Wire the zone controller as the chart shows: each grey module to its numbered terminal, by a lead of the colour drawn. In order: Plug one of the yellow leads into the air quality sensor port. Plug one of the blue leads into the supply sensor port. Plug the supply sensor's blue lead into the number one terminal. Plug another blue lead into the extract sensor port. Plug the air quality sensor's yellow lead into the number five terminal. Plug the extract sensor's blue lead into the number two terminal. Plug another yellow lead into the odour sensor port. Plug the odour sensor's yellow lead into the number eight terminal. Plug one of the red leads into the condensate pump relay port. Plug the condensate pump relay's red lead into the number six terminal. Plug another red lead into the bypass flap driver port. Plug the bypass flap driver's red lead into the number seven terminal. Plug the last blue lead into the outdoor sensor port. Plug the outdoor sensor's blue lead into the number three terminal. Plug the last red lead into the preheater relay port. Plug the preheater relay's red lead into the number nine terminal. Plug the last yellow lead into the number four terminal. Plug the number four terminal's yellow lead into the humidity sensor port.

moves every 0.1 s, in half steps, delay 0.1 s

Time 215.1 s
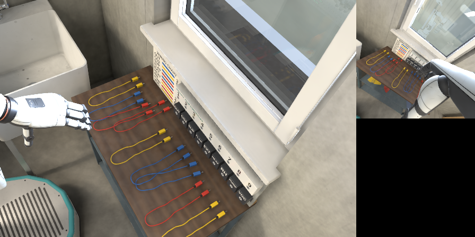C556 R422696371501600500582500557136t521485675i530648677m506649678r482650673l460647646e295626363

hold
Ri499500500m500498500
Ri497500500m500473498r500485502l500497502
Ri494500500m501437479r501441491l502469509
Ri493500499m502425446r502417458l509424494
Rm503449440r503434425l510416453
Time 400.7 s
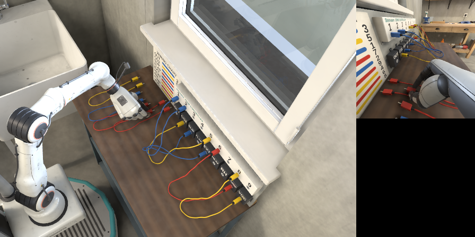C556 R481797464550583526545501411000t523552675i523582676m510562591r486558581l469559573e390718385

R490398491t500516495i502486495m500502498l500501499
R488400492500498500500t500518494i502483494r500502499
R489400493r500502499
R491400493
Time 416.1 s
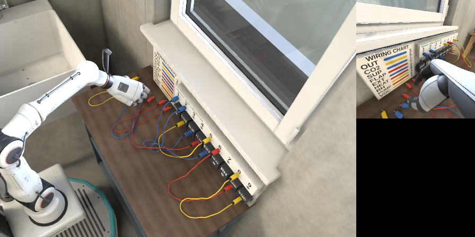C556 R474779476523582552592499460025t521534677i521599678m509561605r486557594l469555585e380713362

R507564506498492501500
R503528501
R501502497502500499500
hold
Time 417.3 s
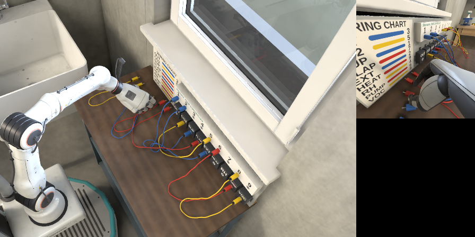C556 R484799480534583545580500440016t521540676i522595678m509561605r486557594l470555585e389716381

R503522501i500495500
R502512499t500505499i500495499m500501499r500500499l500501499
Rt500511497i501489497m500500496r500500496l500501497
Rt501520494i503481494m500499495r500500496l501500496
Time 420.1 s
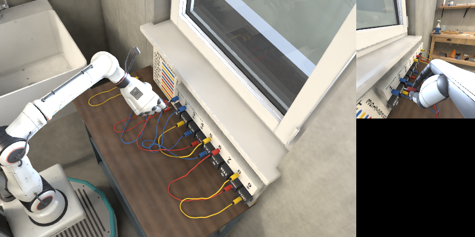C556 R502751436545583534560501420000t523552675i523583677m510564589r486561579l469559572e381713362

R559496418t502518494
R558498421i503482493
R558496421499504498500
R559496418
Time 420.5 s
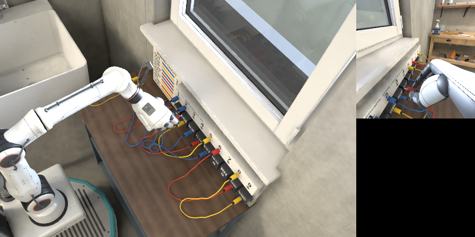C556 R515751418545583533559501419000t523552675i523582677m510564589r486561579l469559572e381713360

R559496418499504498500
R557496419499504498500
R559498418499504498500
R560498420499504498500
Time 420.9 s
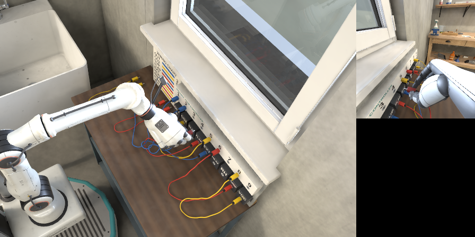C556 R527750400546583532557501418000t523552675i523582677m510564589r486561579l469559572e384713361

R560496420499504498500
R558496421499504498500
R558500421499504498500
R555508426499504498500
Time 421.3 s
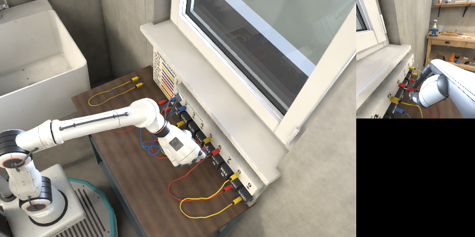C556 R540750383546583532555501417000t523552675i523582677m510564589r486561579l469559572e391714361

R550522440499506496500
R540542466499508496500
R535542491
R533524509499504498500
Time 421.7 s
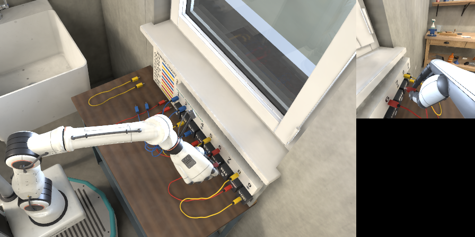C556 R550757372548583530552501415000t523552675i523582677m510564589r486561579l469559572e398715361

R525506514
Rt502515495i502485495
Rt502517494i503483494
Rt502510497i502489497m500501499
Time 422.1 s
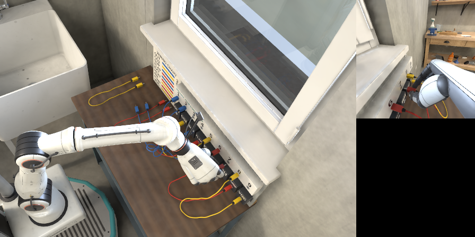C556 R554759374548583529551500414000t524552676i523582677m510564589r486561579l469559572e402716362

R500498500t501505498i501494498
hold
hold
Rt500507498i501493498
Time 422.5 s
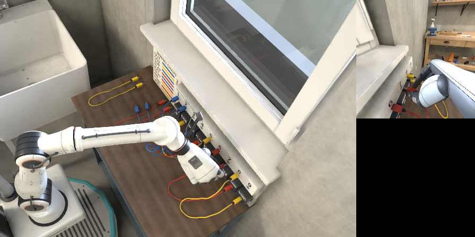C556 R554758374549582529551500414002t524551675i523583677m510565588r486561579l469559572e402716362

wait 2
R503496503498490501500
R508494504498482501500
R507494502t500509498i501492498m500499501
R502496499500496500500t500511497i502490497
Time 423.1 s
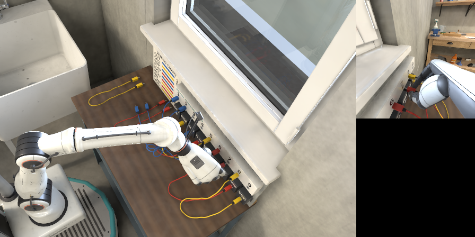C556 R556758375546583532558499418002t524551676i523583677m510565588r486561579l469559572e402716362

Rt499509498i501492497
Rt499507498i501493497
Ri501493498
R497498499
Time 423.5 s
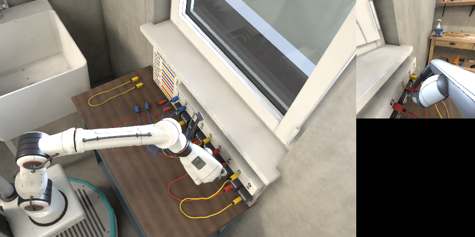C556 R556758375546583532558499419001t524551676i523583677m510564589r486561579l469559572e402716362

hold
hold
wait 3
R496500501
hold
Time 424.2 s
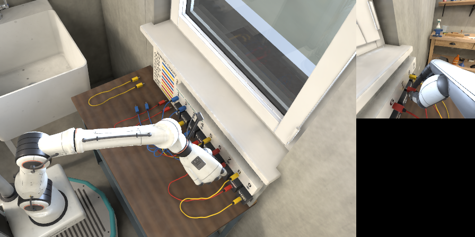C556 R556758375546583532558499419001t524551676i523583677m510564589r486561579l469559572e402716362

hold
hold
hold
hold
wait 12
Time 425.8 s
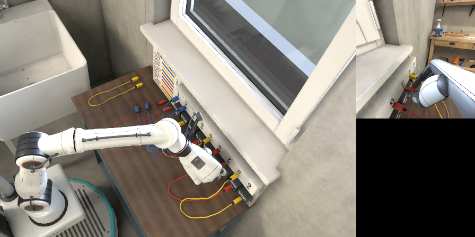C556 R555758375546583532558499419001t524551676i523583677m510564589r486561579l469559572e402716362

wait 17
R501498497
R504498499
R504498500
R503496503
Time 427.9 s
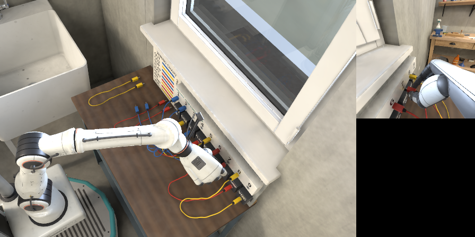C556 R556758375545583532558499419001t524551676i523583677m510564589r486561579l469559572e403716362

R503496503
hold
R501500502
R503500503
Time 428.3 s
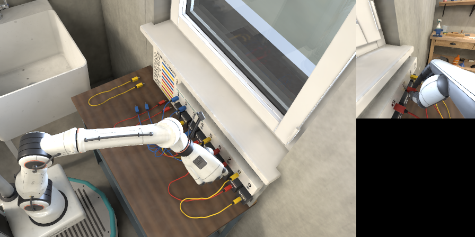C556 R557758375546583532558499419001t523551676i523583677m510564589r486561579l469559572e404717362

R503498503
R503498503t501509498i501489497
R504500505t502512497i502487496
R504502505t502514496i502485495
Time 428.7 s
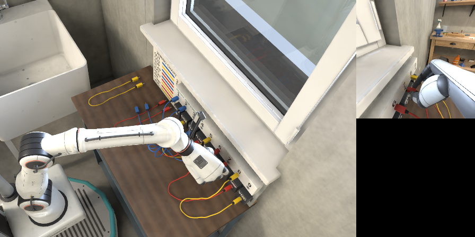C556 R558758376546583532558499419000t522551676i523582677m510564589r486561579l469559572e405717362

R504500505t503516495i503484494
Rt502518494i503481493
Rt502519493
hold
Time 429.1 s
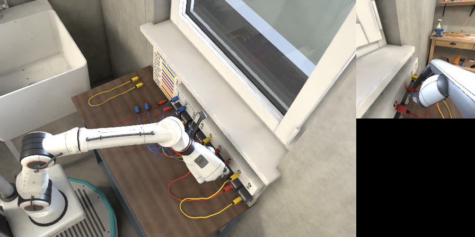C556 R558758376546583532558499419000t523552676i523582677m510564589r486561579l469559572e405717362

hold
hold
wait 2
R500500500t503516495i503484494
R497500499t502511496i502489496
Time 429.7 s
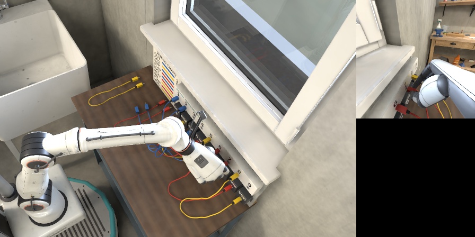C556 R558758376546583532558499419000t523552676i523582677m510564589r486561579l469559572e405717362

Rt500504499i500496499
Rt499500500i500501500
Rt500499500i500501500
Rt500499500i500502500
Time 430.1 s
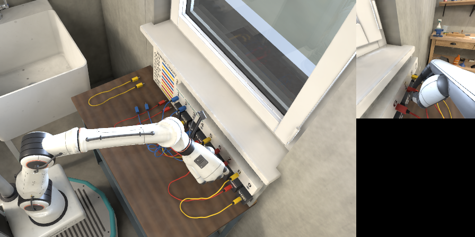C556 R558758376546583532558499419003t523550676i523584677m510564589r486561579l469559572e405717362

Rt500498500i500502500
hold
hold
R497498497i499500500
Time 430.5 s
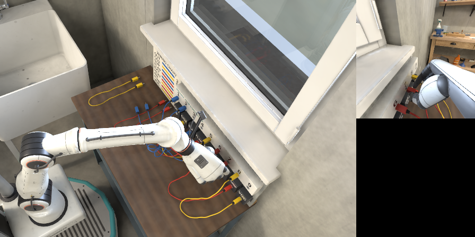C556 R558758376546583532558499419006t523548676i523586677m510564589r486561579l469559572e405717362

R491502493504504494500
R483506489507506491500
R478508487508508488500
R479506489508508488500t500500499
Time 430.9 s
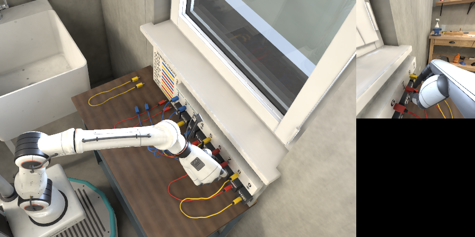C556 R556759374552579534555500417006t523548676i522586678m510564589r486561579l469559572e399715361

R485504493i500499500
R495500498501502497500t499498500i500501500m500498504r500498505l501498504
Rt499497501i500502500m500496506l500498504
R498500501t498499501i500499500m499499515r500497513l501497511
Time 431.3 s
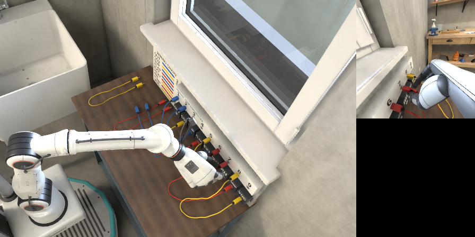C556 R554760374555576534553499415007t523546676i522587678m510561593r486559583l469558576e396715361

Rt499503501i500497501l501498509
Rt499504500r500499507
Rt500505500i500495500
Rt500505500i501493500
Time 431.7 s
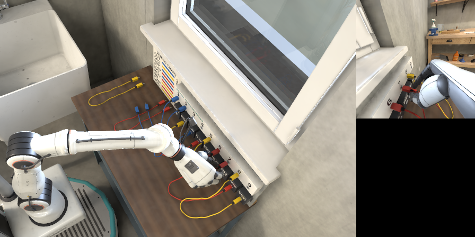C556 R554760374555576534553499415002t521550677i522584679m509562605r486557594l470556584e396715361

Rt500504500i501494500
Rt500504500i501494500
Rt500501499i500497499
Rt500506498i501493497m500500499r500500498l500500499
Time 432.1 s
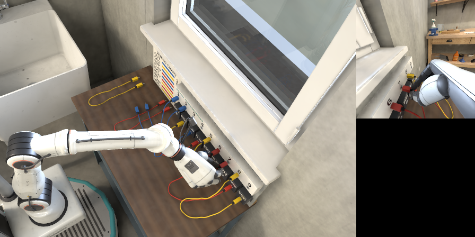C556 R554760374555576534553499415000t521553677i523578679m509562605r486557594l470556584e396715361

Rt501511497i502489496m500500495r500500496l501500496
R500498500t501512497i502489497r500500496l501501496
R504496505m500500495r500500496l501501496
R509494512i502488496m500500496r500500496l501501496
